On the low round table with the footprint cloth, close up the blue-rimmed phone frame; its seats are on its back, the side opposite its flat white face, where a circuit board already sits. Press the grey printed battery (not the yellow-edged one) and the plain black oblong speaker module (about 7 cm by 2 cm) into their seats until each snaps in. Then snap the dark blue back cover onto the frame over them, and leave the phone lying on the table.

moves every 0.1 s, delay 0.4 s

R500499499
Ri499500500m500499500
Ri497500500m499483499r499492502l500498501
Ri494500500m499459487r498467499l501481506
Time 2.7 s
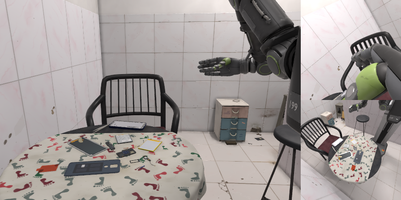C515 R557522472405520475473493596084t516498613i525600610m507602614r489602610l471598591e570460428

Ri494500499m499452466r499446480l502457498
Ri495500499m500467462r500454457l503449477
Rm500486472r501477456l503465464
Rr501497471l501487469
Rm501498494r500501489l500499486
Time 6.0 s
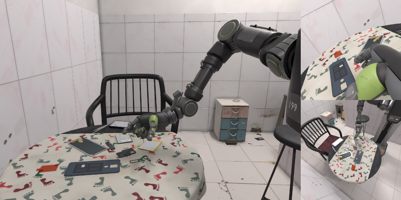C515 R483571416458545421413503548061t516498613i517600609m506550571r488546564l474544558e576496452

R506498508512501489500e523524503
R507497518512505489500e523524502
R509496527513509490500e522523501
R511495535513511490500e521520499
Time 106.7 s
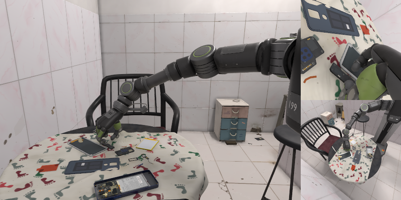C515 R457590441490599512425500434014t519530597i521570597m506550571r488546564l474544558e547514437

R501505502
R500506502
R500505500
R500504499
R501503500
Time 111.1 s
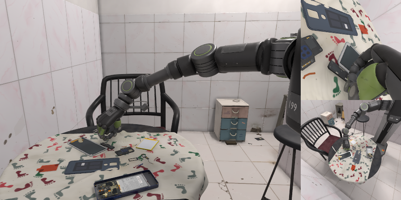C515 R458588443490599512425500434000t519542597i522561596m506550569r488546562l474544557e548513438

R499501498
R499501498499499499500
R500501497
R500501498
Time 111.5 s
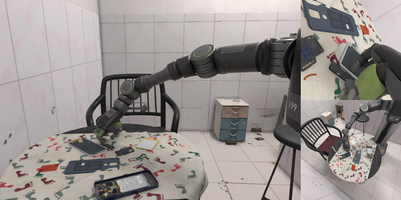C515 R457589442490599511426500433013t519531597i520570598m506550571r488546563l474544558e547514437

R500501498
R500501498
R500501498500499500500
hold
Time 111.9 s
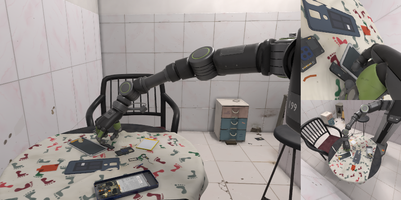C515 R457590441490599510426500432013t519531597i520570598m506550571r488546563l474544558e546516436

hold
hold
hold
hold
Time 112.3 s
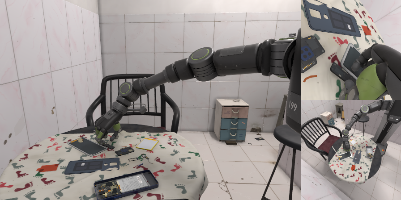C515 R457591441491599510427500432013t519531597i520570598m506550571r488546563l474544558e545516435

R501498500
hold
R501498500
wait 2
R500502499
R500505499
R501507499
R501505500
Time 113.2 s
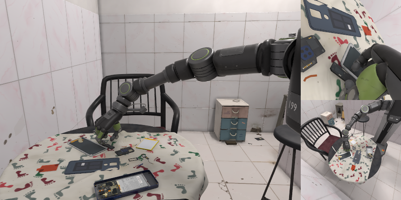C515 R457591441490599510427500432013t519531597i520570598m506550571r488546563l474544558e545516435

R501503500
R501501500
R502500500
R502499501
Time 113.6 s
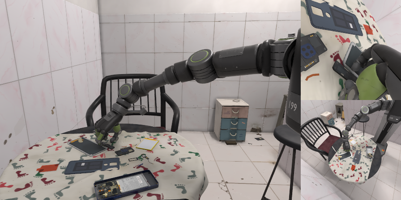C515 R457593441491599510427500432013t519531597i520570598m506550571r488546563l474544558e544518434

R502499501
hold
hold
hold
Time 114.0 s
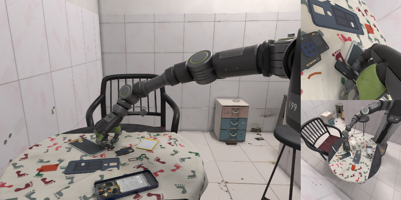C515 R457594442490599510427500432013t519531597i520570598m506550571r488546563l474544558e544519434

R501499500t500505500i501495499
R502499501
hold
Ri501495499
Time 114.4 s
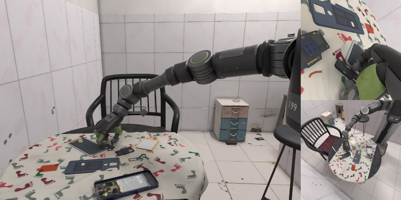C515 R457594442490599510427500432013t519531597i520570598m506550571r488546563l474544558e545519434

R501499499
Rt500501500i501496500
Rt500498499i499500500
Rt500502498i500497499m500500499r500500499l500500499
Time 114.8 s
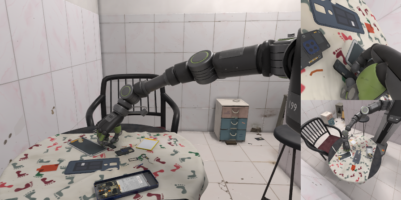C515 R458594442490599510427500432006t519535597i521565597m506550571r488546563l474544558e545519434

Rt500503498i500497499m500500497r500500497l500500498
hold
Rm500500497l500500498
Rt500502500i500498500m500500497r500500498l500500498
